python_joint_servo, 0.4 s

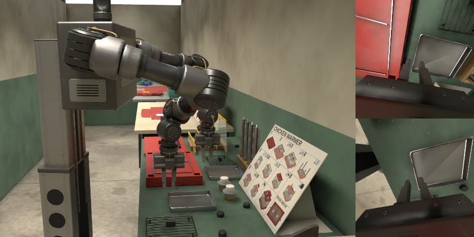R joints 75 -7 -123 113 -66 -26 -71, 282 -25 81, 0 0 -100, 99 17 0, 22. L joints 79 39 -120 105 -56 -17 73, 431 288 80, 0 0 -100, 99 17 0, 22. Torso joints 824. Base. Camera 386 -1173 566, -6 98 -20, 100 6 0
right.servo_j([1.308, -0.120, -2.150, 1.971, -1.155, -0.445, -1.241])
right.gripper.move(0.022)
left.servo_j([1.377, 0.676, -2.086, 1.837, -0.981, -0.303, 1.280])
left.gripper.move(0.022)
torso.move(0.824)
base.move(0.000, 0.000, 0.000)

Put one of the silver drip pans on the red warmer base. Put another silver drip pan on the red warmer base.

right.servo_j([1.216, -0.114, -2.203, 1.845, -1.087, -0.497, -1.362])
left.servo_j([1.283, 0.648, -2.091, 1.723, -0.905, -0.322, 1.196])
